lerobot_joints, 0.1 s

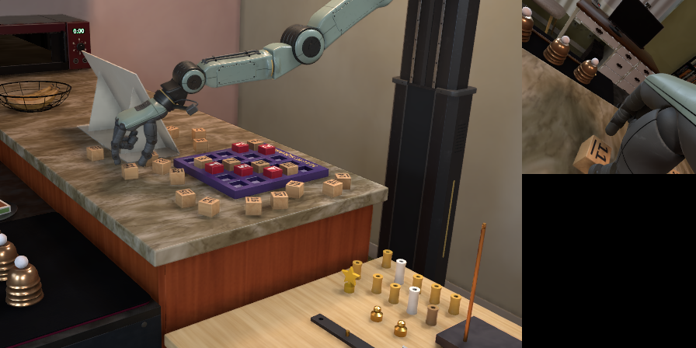R joints 11 49 35 -9 -38 6, 888 -170 50, 14 -12 -98, 96 -23 17, 27, tips 20 24 149, 20 88 150, 8 52 89, -13 48 80. Torso joints 806. Base. Camera 1623 1278 585, -59 -73 -33, -78 62 4
{"j1.pos": 11.4, "j2.pos": 48.6, "j3.pos": 35.5, "j4.pos": -9.1, "j5.pos": -37.6, "j6.pos": 5.9, "grip.pos": 23, "thumb_x.pos": 19.6, "thumb_y.pos": 24.2, "thumb_z.pos": 148.8, "index_x.pos": 19.9, "index_y.pos": 87.6, "index_z.pos": 150.1, "middle_x.pos": 8.2, "middle_y.pos": 52.2, "middle_z.pos": 89.3, "ring_x.pos": -13.3, "ring_y.pos": 48.2, "ring_z.pos": 79.7, "t1.pos": 805.8, "forward.pos": 0.0, "left.pos": 0.0, "turn_left.pos": 0.0}

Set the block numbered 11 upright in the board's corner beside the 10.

{"j1.pos": 11.4, "j2.pos": 49.8, "j3.pos": 31.1, "j4.pos": -9.8, "j5.pos": -34.6, "j6.pos": 6.8, "grip.pos": 18, "thumb_x.pos": 19.6, "thumb_y.pos": 28.7, "thumb_z.pos": 148.8, "index_x.pos": 19.9, "index_y.pos": 83.1, "index_z.pos": 150.1, "middle_x.pos": 8.1, "middle_y.pos": 52.5, "middle_z.pos": 88.7, "ring_x.pos": -13.3, "ring_y.pos": 48.3, "ring_z.pos": 79.2, "t1.pos": 805.8, "forward.pos": 0.1, "left.pos": 0.0, "turn_left.pos": 0.0}
